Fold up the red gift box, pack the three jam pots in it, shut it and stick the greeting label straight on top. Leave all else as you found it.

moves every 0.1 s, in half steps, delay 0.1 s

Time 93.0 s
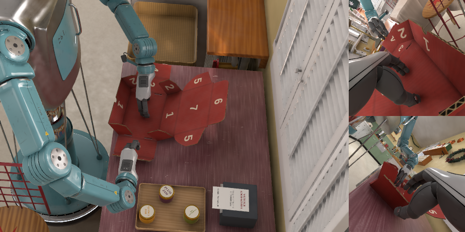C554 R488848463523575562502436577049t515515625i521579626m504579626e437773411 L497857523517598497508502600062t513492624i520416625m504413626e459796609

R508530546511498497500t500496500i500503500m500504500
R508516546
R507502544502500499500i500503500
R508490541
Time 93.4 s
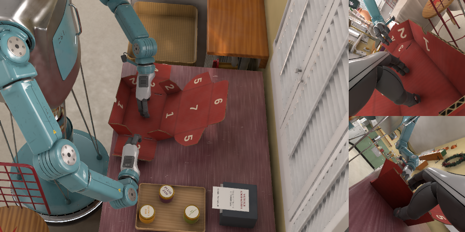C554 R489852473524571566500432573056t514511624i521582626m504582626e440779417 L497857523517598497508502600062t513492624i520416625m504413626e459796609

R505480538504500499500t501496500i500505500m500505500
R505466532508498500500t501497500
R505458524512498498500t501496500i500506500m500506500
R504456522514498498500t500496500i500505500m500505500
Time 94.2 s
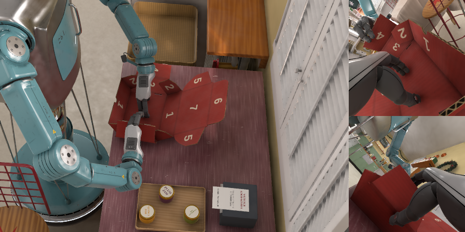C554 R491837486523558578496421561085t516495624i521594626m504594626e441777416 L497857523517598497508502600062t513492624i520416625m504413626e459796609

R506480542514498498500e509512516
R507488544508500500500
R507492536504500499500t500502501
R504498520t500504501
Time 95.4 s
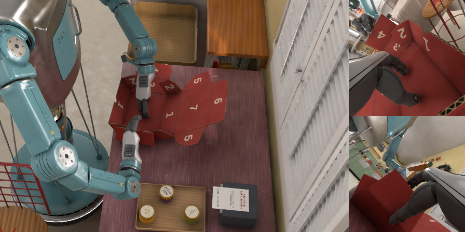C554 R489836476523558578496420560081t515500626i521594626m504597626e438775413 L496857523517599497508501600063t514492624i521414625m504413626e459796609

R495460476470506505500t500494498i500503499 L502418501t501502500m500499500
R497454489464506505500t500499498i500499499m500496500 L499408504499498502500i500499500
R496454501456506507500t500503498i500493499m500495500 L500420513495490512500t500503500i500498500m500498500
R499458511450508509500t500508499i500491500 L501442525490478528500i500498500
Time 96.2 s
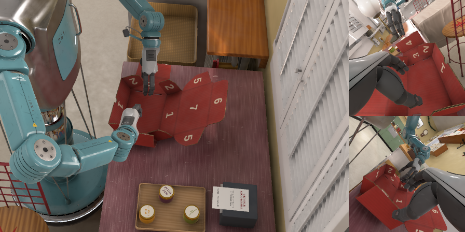C554 R488822479520594527511471595061t515509625i521583626m504586626e439743400 L495834533482597482473513595074t515497624i521409626m504409626e457791622

R514494575468512505500i500495500m500495500 L499498551480458552500
R512504567475512506500t500503500i500496500m500495500e623406605 L499500544482464543500t500503500i500497500m500497500
R511512557480512504500t500499500i500499500m500499500e590448596 L499500538484468536500t500503500
R507518552484508503500t500507499i500494499m500495499e568474586 L498500534487470533500
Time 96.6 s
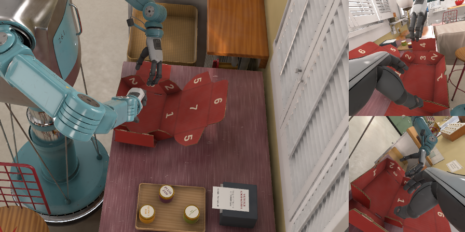C554 R491823493518598506520490597048t516515625i521577626m504578626e463725420 L494833542460583461444511582081t515501624i521405626m504405626e449790630

R508528556486506502500t500503500i500497500m500496500e558498583 L496500537485468540500t500503500i500497500m500497500
R510552562489506503500t500509499i500493499m500496499e554528584 L496500549480460550500
R510578560492504502500t499500500i500500501m500499500e545560574 L493500559477452557500t500504500i500496500m500496500
R508596548i500501500e529588554 L489500560477450561500
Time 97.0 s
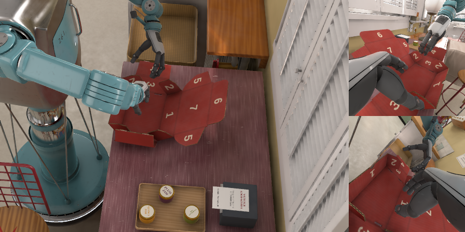C554 R493833505516599497524499597036t515522624i521572625m504574625e475730437 L493832551450560438421498561088t515505624i521402626m504402626e440789636

R508602533t500498500 L488500558477450561500t500504500i500496500m500496500
R506598519t500499500 L488500558475450562500
R503584510 L489500547480458550500
R501562502 L495500526489478526500
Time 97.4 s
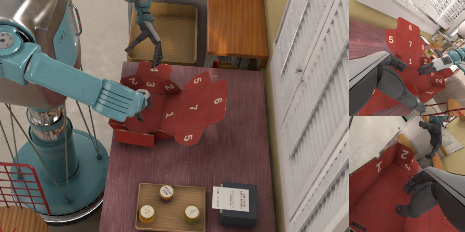C554 R494854510516599497524499597040t515520624i521574625m504574625e476750443 L490830562458527413411469534095t515509624i521397625m504398626e429786642

R502538499 L500500506
R501518498
hold
hold
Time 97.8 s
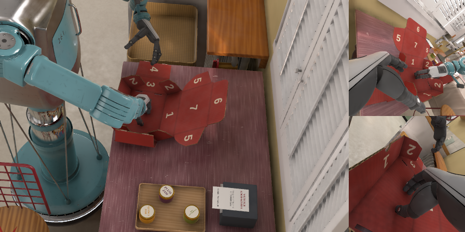C554 R494857510517599497524498597040t515519624i521573625m504574625e475754443 L490830563459524412411467532095t515509624i521398625m504398626e428786642

hold
Ri500502501
hold
L501500498
Rt501501501
Ri501503501
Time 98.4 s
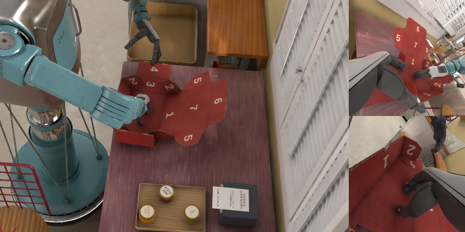C554 R494857510517599498524498597040t515519624i521573625m504574625e475754443 L490830562459524412411467532095t515509624i521398625m504398626e428786642

hold
hold
L526506463498492486500t500501500i500499500m500498500
Ri500503500 L553512426493484471500
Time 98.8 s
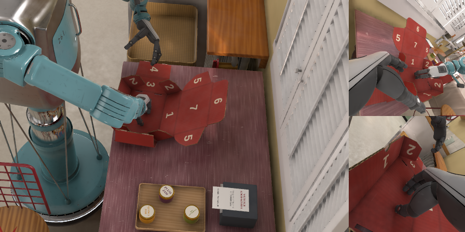C554 R494857510517599497524498597039t515520625i521573626m504574625e475754443 L492831560462525411410470531096t515509624i521397625m504398626e428788640

L570512412489480457500
Ri500504500 L576512419489478455500
Rt500499500 L570526427494480479500
L556540437500486506500
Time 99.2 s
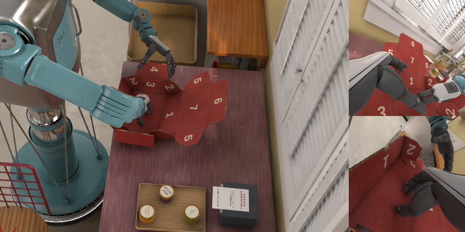C554 R494857510517599497524499597039t515520625i521574625m504574625e475753443 L507834542481526405402496518096t515510624i521398625m504397626e431802621

Rt501499500 L530536462503494518500
L502522487505498515500
Ri501503501 L476510503504498505500e487494519
Rt501499500 L461502508498498494500e463498517
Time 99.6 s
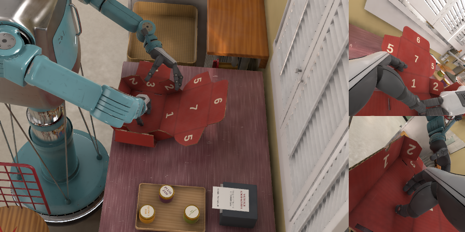C554 R494857510517599497524499597039t515520624i521574625m504574625e475753443 L509839537482526405402487515096t515510624i521398625m504396626e434802618

L452498508497500490500e452502513
Ri500504501 L450500509500500492500
Rt500499500 L450504509m499501500
L454508508499502498500
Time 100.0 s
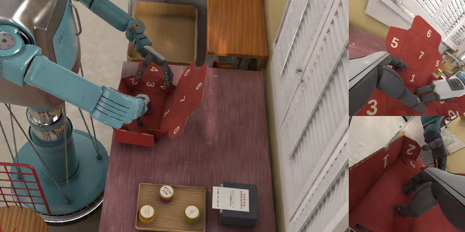C554 R494857510517599498524498597040t515519624i521574625m504574625e475754443 L500839539484526405401493515096t515510624i521398625m505395625e426802620

Ri500505501 L464512505498502494500
L474516504497500489500t500499500i500501500m498503500
L486516502496500487500t500496501i500501500m499501500
L496512501498500486500t500491502i500502500m499503500
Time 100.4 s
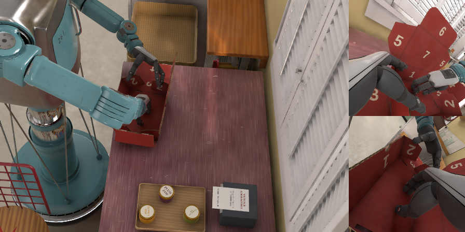C554 R494857510517599498524498597040t515519624i521573625m504574625e475754443 L493841540485526405401501515094t515508624i521402626m505397625e417804617

L502508501t500487503i500503501m499504501
L504508501499500496500t499486502i500503501m499505501
Rt501499501i501506501 L507506502499500496500
L506506500t498495500
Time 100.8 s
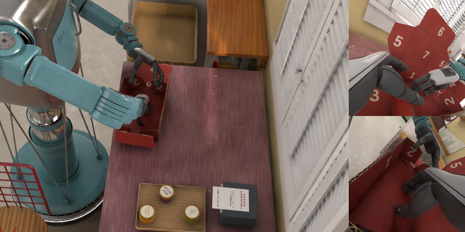C554 R494857510517599498524498597040t515519624i521573625m504574625e475754443 L494842540487526404401507515075t518493627i521406628m505401626e416805614

L506506500499500498500t498498500i500501500m499502500
Ri500506501 L506506500499500496500i500502500
L508506500t497498500m499502500
L508508500499500496500t497499499i500501500
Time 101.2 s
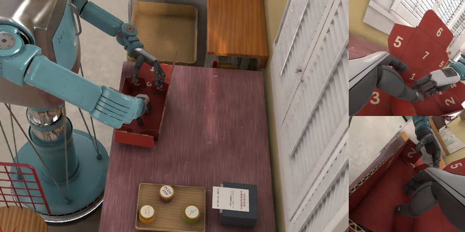C554 R494857510517599498524498597039t515520625i521574626m504574625e475754443 L495842540488526404402509515071t518491627i521408628m505402626e417806613

L506508500499500496500t497499499
L506508500499500496500t497499499i500501500m499502500
L506510498500500494500t497499499i500502499
Ri500507501 L504512499500500494500i500503499m499503499
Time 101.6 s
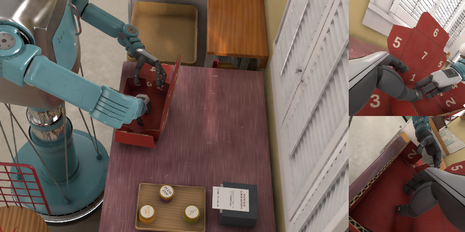C554 R494857510517599498524498597039t515520625i521574626m504574625e475754443 L497842539489526404402513515065t519487626i521410628m505404626e418806611

L504512499498500494500t496499499i500503499m499504499
Rt500498500 L504512499499502496500t496497499i500504500m499506500
L501516498499500498500t495496498i500506499m499507500
L498518494499500498500t495494498i500508499m498509500
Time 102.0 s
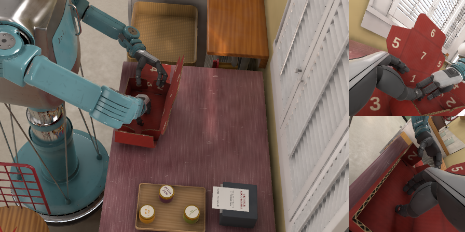C554 R494857510517599498524498597039t515520624i521574626m504574625e475754443 L497843539489526404403516515057t521483625i521414627m506408625e418807609

Ri501507500 L497518490t495494498i500509498m498510499
Rt501498500 L496518487t495494499i500509499m498511500
R501514498498502501500t501497500 L495516483t495495499i500509499m498510500
L494514481t495496499i500507499m498509499
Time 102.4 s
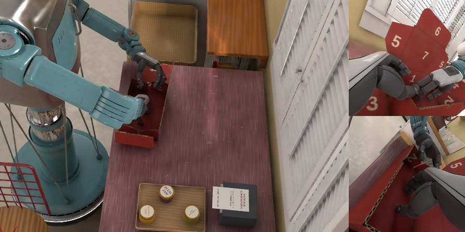C554 R494857510517599497524498597040t515520624i521574625m504574625e475754443 L497844536490525404403518515033t522471623i521426625m506420625e419808606

L496512487t495495499i500507499m499508499
L498512492
Rt501498501 L499512498500500500500i500504500m499505500
Lt495503501i500501501
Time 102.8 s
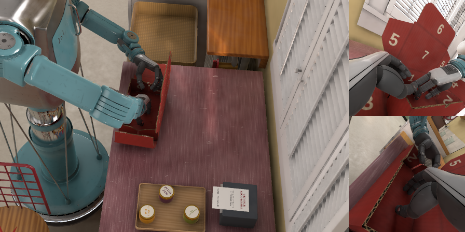C554 R494857510517599497524498597040t515519624i521574625m504574625e475754443 L497844535489526404403518515021t521466622i521433624m505427624e418808606

Ri500507501 L500510500t494506502i500499501
Lt494507502i500497501m499501501
Ri500506502 Lt494507501
R501492498t501497501 Li500497500m499500500
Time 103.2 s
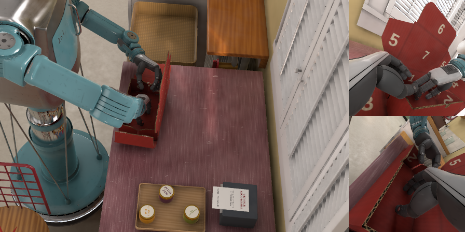C554 R494857510517599497524499597040t515520624i521575625m504574625e475754443 L497844535490526404403518515026t521471624i521431625m505428625e418808606

R501452498 Lt495506500m499500500
R502416499t500500499i500501500
R499402498t500502499i500495499e511400497 Li500499500
R498404488t499498499i500499498m500504500e501404489 Lt495505501
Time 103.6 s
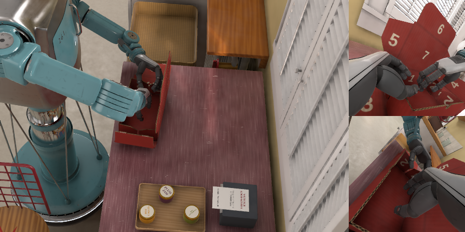C554 R494843510517598497525498597043t516518624i521578626m504574625e477740442 L497844534490526404403518516029t520473623i521429625m505428625e419808606

R495410470i500500499e488408474
R491420448502498499500t500495500i500504500m500506500e471424446 Li500499500
R486434427506496500500t500495500i500504500m500505500
R486452410516492499500
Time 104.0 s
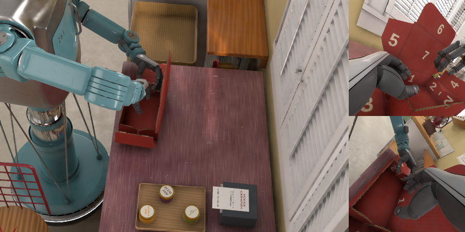C554 R492825500518598499523496597051t515514624i521580626m504580625e471724430 L497844535489526404403518516030t520474624i521428625m505428625e419808606

R488470397524486497500i500502500
R488490399531484493500t500498500i500502500m500502500 Lt495504500
R491502409537484491500t500498500
R495514420543486491500t500495500i500504500m500505500e384602433
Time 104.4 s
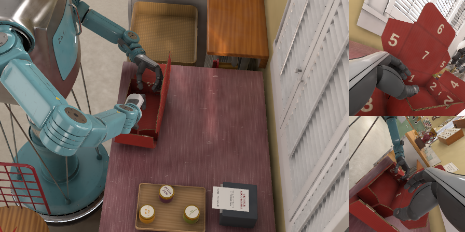C554 R490821481521595523512474596057t515511624i521583625m504583625e445736403 L497844534489526404403518516030t520474624i521428625m505428625e419808606

R499524435549486489500i500504500e425594472
R504534459551488489500t500496500i500504500m500504500
R509542474550490487500t500495500i500505500m500505500
R512552492547492488500
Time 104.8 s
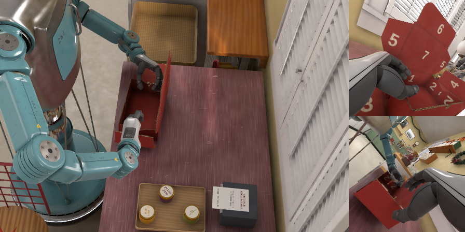C554 R491827471524579557500442581067t515506624i521588625m504588625e436755402 L497844534489526404403518516030t520474624i521428625m505428625e419808606

R516562506541494490500t500494500i500506500m500506500
R518566518533494492500t500496500i500503500m500503500
R520560525525494494500t500494500i500506500m500505500
R521540534515496495500t500496500i500504500
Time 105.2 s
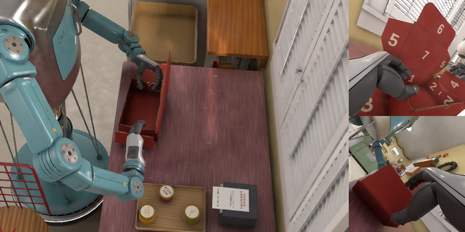C554 R494839475525560576493423563079t515500624i521593626m504593625e444775417 L497844534490526404403518516030t520474624i521428625m505428625e419808606

R520514540508500498500t500497500m500504500
R515492537502500499500t500498500i500502500
R509480531502500499500
R508476527504500501500
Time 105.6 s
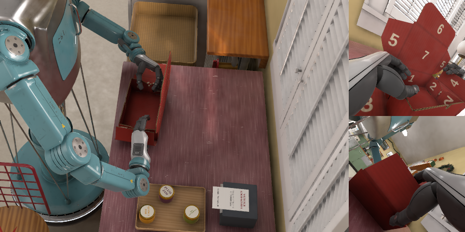C554 R497839483525556579491420560087t515496624i521597626m504597625e447777421 L497844534489526404403518516030t520474624i521428625m505428625e419808606

R508478527505500503500
R507482525505498503500
R505486524507498502500t500502501
R505490524507498502500t500503501m500499500
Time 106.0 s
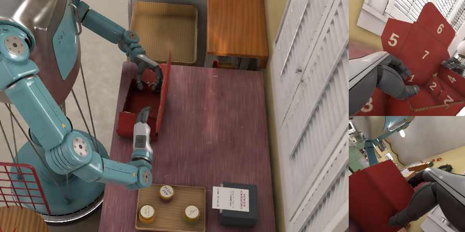C554 R498835488524553581492418556088t515494624i521598626m504597625e448777422 L497844534489526404403518516031t520474624i521428625m505428625e419808606

R504496522t500509501i500496500m500498500
R505500515t500510501i500496501m500497500
R502500508m500498500
Rt500506500i500498500m500498500
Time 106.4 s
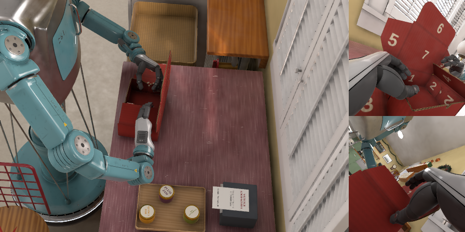C554 R499834491523552582492417555079t515500625i521594626m504595625e448778423 L497844535489526404403518516031t520474624i521428625m505428625e419808606

Rt500497499i500501499m500501500
Rm500501500
Rt500498500i500500499m500497500
R502504499499500498500t500504501i500499500m500499500
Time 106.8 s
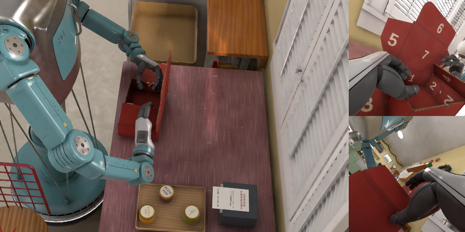C554 R499834491523552582492417555082t515497624i521594625m504595625e448778423 L497844534489526404403518516031t520474624i521428625m505428625e419808606

R506508498498502494500t500510501i500496501m500498500
R508512498498502492500m500499500
R508512498495502491500t500507500
R505512503487504491500t499505500i500498500m500498500
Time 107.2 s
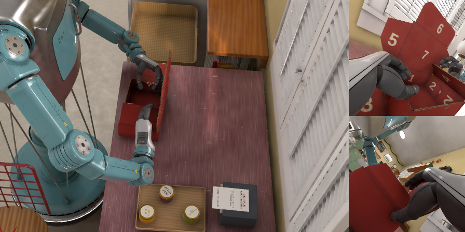C554 R500836490527553581489419557072t516505625i521591626m504592625e449779424 L497844534489526404403518516031t520474624i521428625m504428625e419808606

R504512505476506489500t499505500i500498500m500498500
R501514510466510485500t499504500i500497500m500497500e490466461
R498516513459514481500t499504500i500497500m500497500
R496518516451520481500t500504500i500497500m500497500
